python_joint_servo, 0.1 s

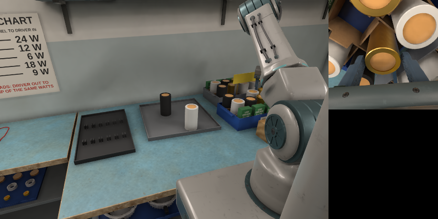R joints 15 56 -39 75 40 50 -17, 594 -406 108, 14 -15 -98, 69 73 -1, 62. Torso joints 509. Base. Camera -161 333 486, 86 -24 -45, -28 -96 -3
arm.servo_j([0.267, 0.978, -0.673, 1.303, 0.690, 0.872, -0.297])
arm.gripper.move(0.062)
torso.move(0.509)
base.move(0.000, 0.000, 0.000)

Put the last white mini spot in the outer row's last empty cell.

arm.servo_j([0.252, 0.936, -0.703, 1.289, 0.668, 0.929, -0.277])
torso.move(0.510)
